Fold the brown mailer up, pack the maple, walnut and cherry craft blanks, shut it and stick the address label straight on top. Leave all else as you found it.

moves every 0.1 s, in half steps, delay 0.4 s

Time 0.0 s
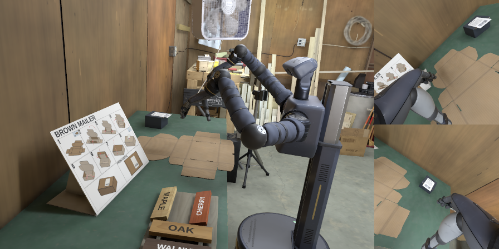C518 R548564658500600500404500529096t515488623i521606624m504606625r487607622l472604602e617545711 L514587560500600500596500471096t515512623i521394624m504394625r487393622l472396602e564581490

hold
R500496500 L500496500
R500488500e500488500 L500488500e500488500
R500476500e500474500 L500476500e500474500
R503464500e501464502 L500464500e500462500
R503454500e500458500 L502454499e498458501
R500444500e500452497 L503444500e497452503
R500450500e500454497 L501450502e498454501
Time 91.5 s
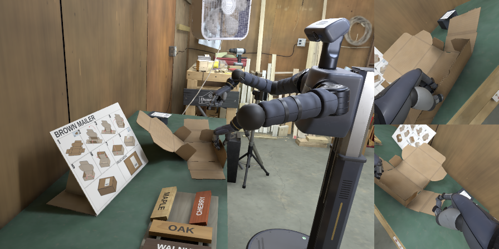C518 R547596636503599489404500472000t533578594i529610622m505540564r490538559l478537555e635574687 L546625567493600503591507459000t519459624i521445626m504452624r488455620l472451609e556559478

R455494417515472493500 Lt494470484i499522489
R463494429513476494500
R478496459507486496500
hold
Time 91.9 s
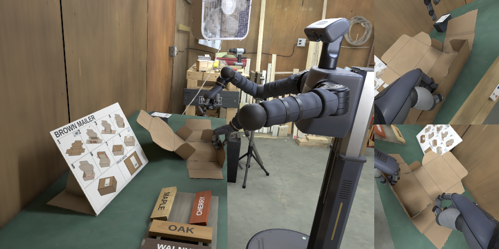C518 R537594616512599503414512450000t533578594i529610622m505540564r490538559l478537555e609576673 L546625568494600504588507453000t518459624i519445626m505452624r488455620l472451609e557559476

R501502502 Lt493471485
hold
R500500500
L499502498
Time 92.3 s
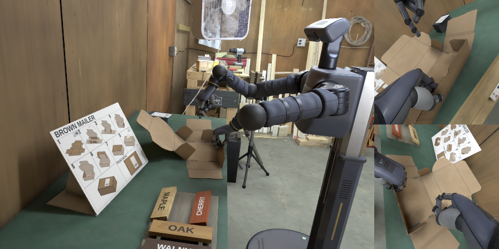C518 R531594607515598511421518442000t533578594i529610622m505540564r490538559l478537555e598573664 L546625567493600504588507453000t518459624i520444626m505451624r488455620l472451609e557559476

Le498492501
R497498500 Lt492471484m500502499
hold
hold
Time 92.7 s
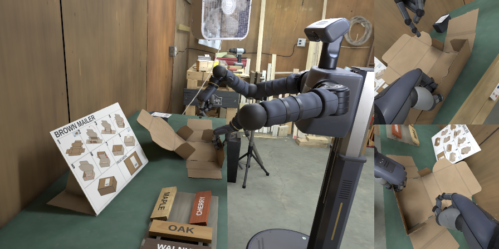C518 R532594607514598510421518442000t533578594i529610622m505540564r490538559l478537555e598574664 L546625567493600504588507453000t518459624i520445626m505451624r488455620l472451609e557559476

hold
R488524486494490508500
R478546474486480515500 Lt491471485
R473560468482476518500
R471566469482476518500
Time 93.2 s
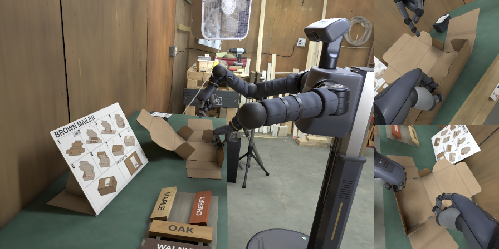C518 R531593607514598510421517442000t533578594i529610622m505540564r490538559l478537555e598573664 L546625567493600503588507453000t518459624i520444626m505451624r488455620l472451609e556558477

R475582474485480516500
R480594480489484512500
R491600489494492508500 Lt490471484i499523489m500502499
R497596497
